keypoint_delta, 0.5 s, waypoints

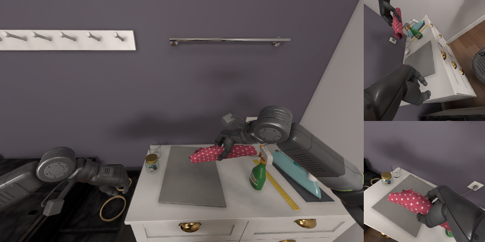R 143 320 361, -29 96 -2, -5 0 100, 26, tips 17 27 125, 21 66 126, 4 72 127, -13 62 122, -28 67 110. L -230 435 286, -5 98 17, -95 0 -30, 5, tips 15 -32 124, 16 -62 126, 6 -44 74, -10 -40 66, -21 -39 59. Base. Camera 820, 0 45 90, 100 0 0

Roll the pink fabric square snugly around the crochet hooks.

R499499499500501505501501496t501503500i500498500m500500500r500499500l500500500 L499500499497500499505499502t500501501i499500499m500500500r500500500l500500500 B483498501
